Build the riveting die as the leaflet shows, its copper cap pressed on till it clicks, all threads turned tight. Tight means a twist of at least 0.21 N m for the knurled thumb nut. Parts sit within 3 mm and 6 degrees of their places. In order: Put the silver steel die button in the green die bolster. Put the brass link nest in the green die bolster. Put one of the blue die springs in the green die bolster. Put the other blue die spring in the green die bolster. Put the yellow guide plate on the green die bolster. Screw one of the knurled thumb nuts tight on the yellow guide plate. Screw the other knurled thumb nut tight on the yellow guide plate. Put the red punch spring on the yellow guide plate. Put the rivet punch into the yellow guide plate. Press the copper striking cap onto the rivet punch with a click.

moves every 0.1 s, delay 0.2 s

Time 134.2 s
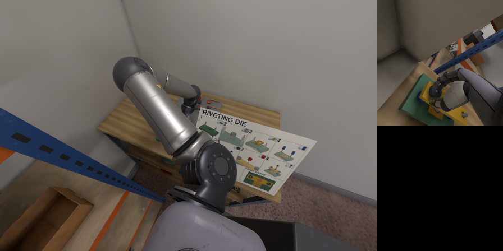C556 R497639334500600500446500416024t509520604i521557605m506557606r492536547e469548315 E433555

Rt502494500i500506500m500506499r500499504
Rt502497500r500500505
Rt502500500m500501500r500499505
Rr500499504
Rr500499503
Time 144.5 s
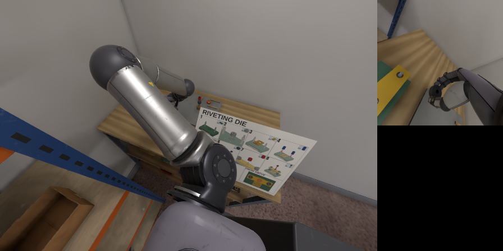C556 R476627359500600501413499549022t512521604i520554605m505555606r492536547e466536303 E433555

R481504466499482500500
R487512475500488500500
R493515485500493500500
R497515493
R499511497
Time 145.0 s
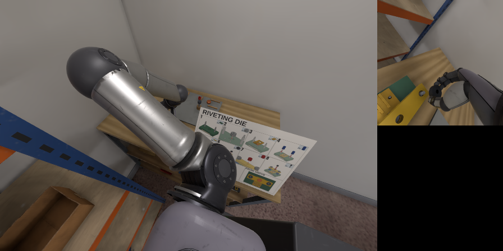C556 R469629346499600501404499527022t512521604i520554605m505555606r492536547e463535298 E433555

R499507499
R500504499
hold
hold
hold
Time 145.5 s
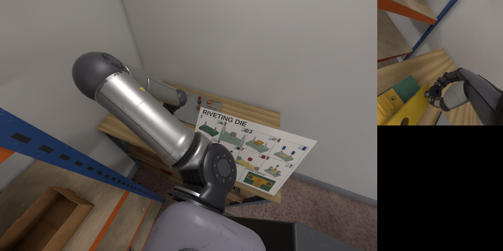C556 R468634345499600501403499526022t512521604i520554605m505555606r492536547e462538299 E433555

hold
R500501498502499500500
R501503497504499501500
R500505497
R500504498
R500504499
R500504499
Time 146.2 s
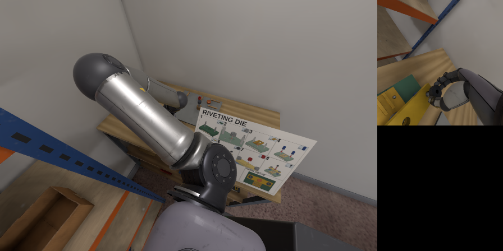C556 R468635345499600504403498525022t512521604i520554605m505555606r492536547e462538300 E433555

R500504499
R500503499
R500503499
R500502499
R500501499
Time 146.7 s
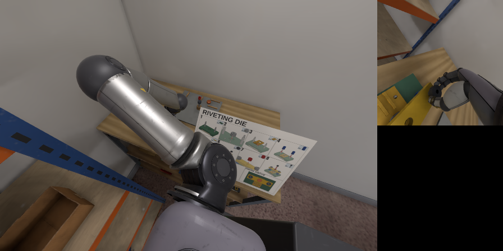C556 R468637345499600504403498525022t512521604i520554605m505555606r492536547e461540301 E433555

hold
hold
R500500499500519501500
R500500499500539502500
R500500499500553502500
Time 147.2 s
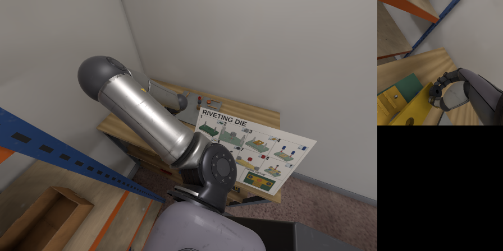C556 R468638345498600504403497526022t512520604i520554605m505555606r492536547e461540301 E433555

R500500498499553502500e489492468
R501500498499537501500t504517495
hold
hold
hold
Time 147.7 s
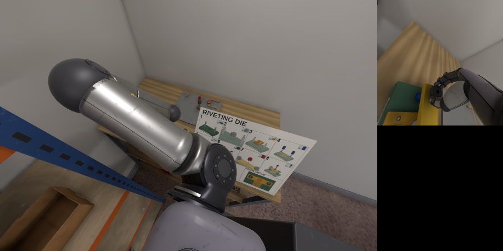C556 R468638345499600504440496580021t511521604i520554605m505556606r492536547e459536291 E433555

hold
R500500499498496499500t501508498i499496499m500494498
R499500500496492499500t499500500i500499500m500499500
R498500501496489499500t500498500i500501500m500501500
R497500502498488499500t500498500i500503500m500503500
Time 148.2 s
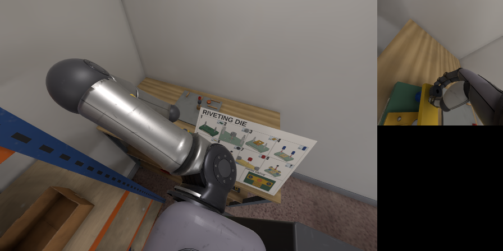C556 R468638345499600503440497580022t512521604i520555605m505556606r492536547e458536290 E433555

R496500504500488500500t500497500i500504500m500504500
R494499505500488500500t500494500i500509500m500510500r500499502
R493500506500488500500t500491500i500511500m500511500r500499504
R492500505500488500500t500492500r500499504
R490500500500488500500r500499505
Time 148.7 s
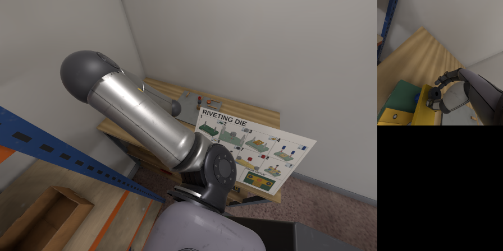C556 R467638347500600500426500568038t513512604i520562605m505563606r492535548e461535296 E433555

R487500495501488500500r500499504
R484499493501488500500t500502500r500499504
R482499495500488501500t501505500
R483499501500488500500t500507500
R486500506500488500500t499509500
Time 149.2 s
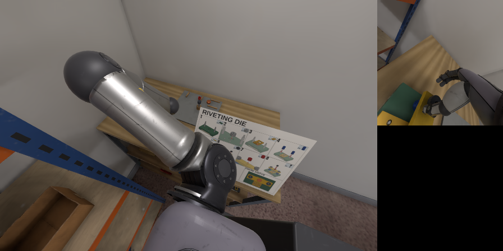C556 R461638346500600500415500553054t513502604i520568605m505569606r492533555e461536297 E433555

R490500510500488500500t498510500
R495500512500488500500t496510500
R502500512500488500500t494507500
R508500511500488500500t493503500
R513500506500488500500t493500500
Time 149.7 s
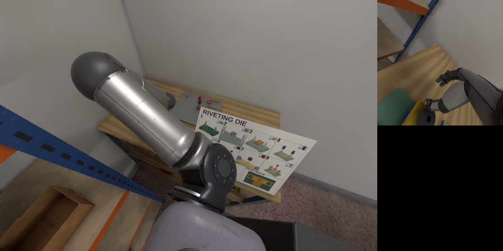C556 R457638349500600500407500537044t517512604i520568605m505569606r492533556e462537299 E433555

R515500501500488500500t494497500
R515499495500488500500t497495500
R513499490500488500500t499494500
R510499485500488501500t501493500
R507499482500488501500t503494500
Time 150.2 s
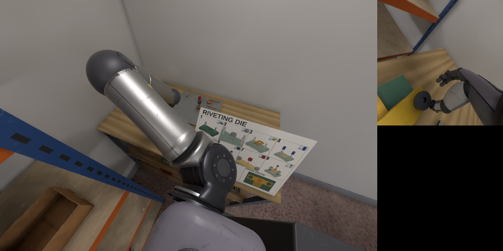C556 R462638350500600500402500519042t508514604i520568605m505569606r492533556e464539304 E433555

R502499480500488500500t506495501
R497499479500489500500t508497501
R491499481500489500500t510500501
R486499486500489500500t510504501
R484499492500488500500t507507500
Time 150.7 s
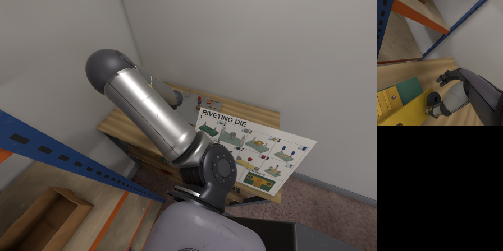C556 R463638343500600500400500500054t508502604i520568605m505569606r492533556e464539304 E433555

R484500497500488500500t503508500
R487500503500488500500t500506500
R490500507500488500500t497505500
R495500510500488500500t495503500
R500500512500488500500
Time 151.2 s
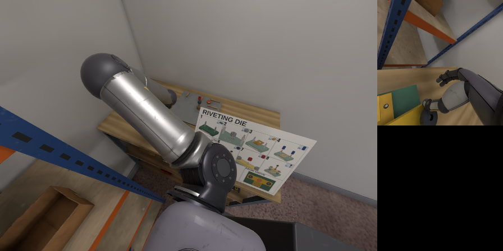C556 R458638341500600500402500482046t520510604i520568605m505569606r492533556e463540303 E433555

R506500511500488500500t492498500
R511500509500488500500t492495500
R516500505500488500500t493492500
R518500500500488500500t495490500
R519500494500488500500t499490500
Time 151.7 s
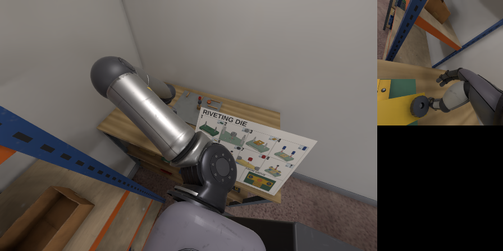C556 R459638345500600500407500464039t512517604i520568605m505569606r492533556e464543306 E433555

R517500488500489500500t502491500
R513500484500489500500t504493501
R508499481500489500500t506496501
R502499480500488500500t508500501
R497499481500488500500t507504501
